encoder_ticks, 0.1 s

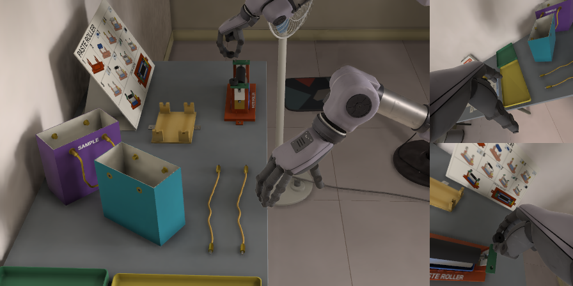R joints -30 45 97 8 -39 58, 330 -554 145, -1 0 -100, 86 -51 0, 18, tips 15 30 124, 22 64 125, 5 61 125, -12 43 56, -28 40 51. L joints -12 18 131 12 -81 12, 400 320 287, 0 0 -100, -100 0 0, 96, tips 15 12 123, 26 -105 124, 5 -106 125, -16 -106 122, -40 -102 103. Torso joints 663. Base. Camera 697 1204 1041, -14 -81 -57, -98 19 -3
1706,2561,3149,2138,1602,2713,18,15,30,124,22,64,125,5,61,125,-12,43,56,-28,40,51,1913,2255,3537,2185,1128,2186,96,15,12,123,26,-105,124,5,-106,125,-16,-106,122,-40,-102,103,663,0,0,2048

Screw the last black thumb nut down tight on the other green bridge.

1661,2589,3148,2149,1669,2704,3,16,50,117,21,54,122,5,52,121,-12,42,56,-27,40,51,1914,2255,3537,2184,1128,2186,96,15,12,123,26,-105,124,5,-106,125,-16,-106,122,-40,-102,103,663,0,0,2048
